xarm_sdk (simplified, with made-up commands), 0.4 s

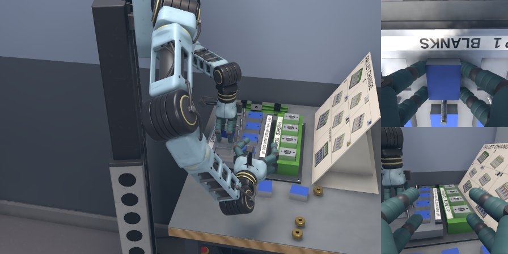R 283 -248 138, 38 92 0, 92 -38 0, 58, tips 19 -38 131, 19 37 131, -19 37 131, -19 -37 131. L 217 8 19, 0 -1 -100, 28 96 -1, 33, tips 19 24 130, 19 -26 131, -19 -25 131, -19 24 131. Base. Camera 85 -1320 922, 1 84 -55, 100 -3 -3
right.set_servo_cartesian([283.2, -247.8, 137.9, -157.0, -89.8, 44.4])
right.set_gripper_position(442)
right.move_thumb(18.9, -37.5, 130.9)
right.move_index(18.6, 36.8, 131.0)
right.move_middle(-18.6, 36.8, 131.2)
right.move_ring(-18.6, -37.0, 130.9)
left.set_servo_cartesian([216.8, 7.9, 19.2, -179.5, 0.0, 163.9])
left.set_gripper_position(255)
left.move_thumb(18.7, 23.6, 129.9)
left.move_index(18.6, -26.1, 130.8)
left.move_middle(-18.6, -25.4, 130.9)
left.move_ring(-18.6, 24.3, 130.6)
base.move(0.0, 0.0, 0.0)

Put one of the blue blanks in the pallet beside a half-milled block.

right.set_servo_cartesian([283.1, -248.0, 137.9, -173.7, -89.8, 61.1])
right.set_gripper_position(447)
right.move_thumb(18.9, -37.7, 130.9)
right.move_index(18.6, 37.1, 131.0)
right.move_middle(-18.6, 37.9, 131.2)
left.set_servo_cartesian([216.4, 8.1, 18.5, -179.5, 0.0, 163.9])
left.set_gripper_position(246)
left.move_thumb(18.7, 24.2, 130.0)
left.move_index(18.6, -27.7, 130.8)
left.move_middle(-18.6, -26.9, 130.9)
left.move_ring(-18.6, 25.0, 130.7)
base.move(0.1, 0.0, 0.0)
